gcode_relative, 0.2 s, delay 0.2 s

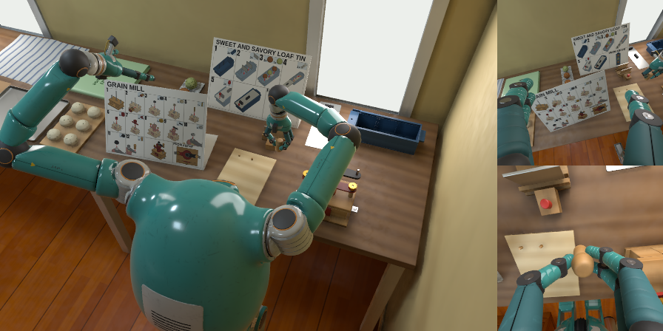R 518 -48 125, -1 -1 -100, -4 -100 1, 13, tips 0 -15 145, 12 15 146, -12 14 146. L 341 366 512, 79 -7 -61, -22 -96 -18, 126, tips 0 75 145, 12 -74 147, -12 -74 147. Base. Camera -520 -388 1338, 58 26 -77, 36 -93 -4

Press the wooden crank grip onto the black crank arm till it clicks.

T1 G91 G1 X2.9 Y-39.1 Z20.9 A-0.5 B0.0 C-5.2 S0.0
